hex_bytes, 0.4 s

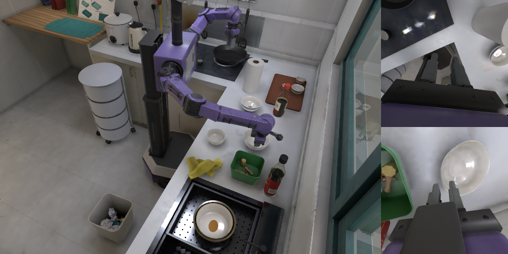R 372 1006 908, 8 95 30, 24 -31 92, 21. L 284 819 1623, 0 100 0, 51 -1 -86, 30. Base. Camera 1899, 1 70 71, 100 -2 0

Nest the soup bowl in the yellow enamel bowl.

7F77E691D800800800C60800800800800800800AEA800800800
